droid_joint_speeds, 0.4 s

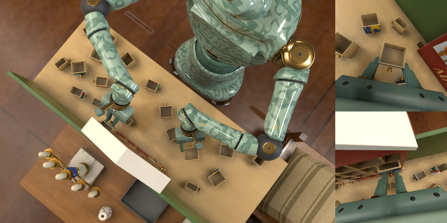R joints 109 31 -93 95 91 -91 96, 641 -130 221, 57 -1 -82, -1 -100 0, 18. L joints 94 27 -99 107 96 -126 170, 535 170 84, 40 41 -82, 71 -70 0, 59. Torso joints 256. Base. Camera 569 84 1335, -8 -6 -100, -62 79 0

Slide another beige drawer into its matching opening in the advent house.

[-0.03, -0.06, 0.02, -0.17, -0.01, 0.05, -0.12, 0.83, 0.10, 0.00, 0.02, 0.03, 0.12, -0.04, 0.00, 0.56, 0.000, 0.000, 0.000, 0.000]
